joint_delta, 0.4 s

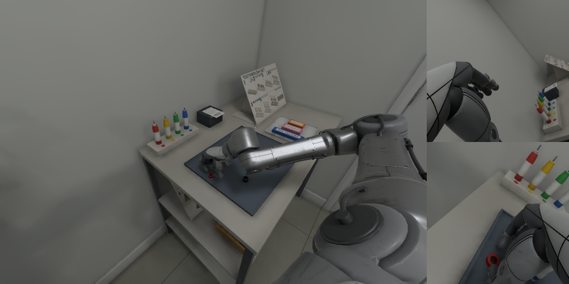R joints 36 82 -59 133 39 -45 61, 539 -292 26, 0 10 -99, 95 31 3, 17, tips 16 27 122, 17 74 124, 7 47 80, -11 44 71. L joints 42 31 23 133 79 -93 4, 561 225 369, 42 -51 -75, -44 61 -66, 104, tips 9 10 133, 25 -112 135, 6 -113 135, -11 -113 131. Torso joints 677. Base. Head -32 37. Camera 128 -47 550, 67 -42 -61, -53 -85 0

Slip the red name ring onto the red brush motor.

R483487497488477506502500t500500500i500500500m500500500r500500500 Lt500500500i500500500m500500500 B500500500 E500500
